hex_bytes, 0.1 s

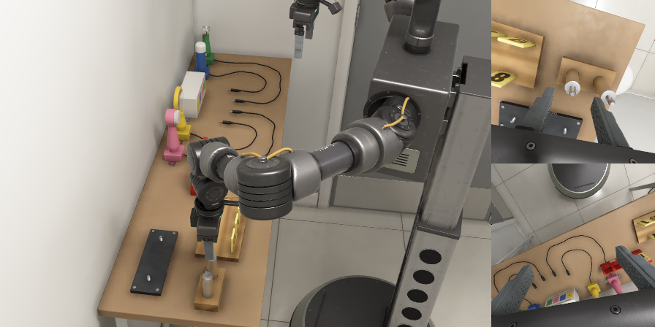R 181 824 1520, 0 100 0, -33 0 -95, 110. L -66 1094 987, 0 100 0, -9 0 -100, 50. Base. Camera 1239, 1 64 77, 100 -2 0

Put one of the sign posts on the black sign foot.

8008008008008008000007FC7F589D8008008008B5800800800
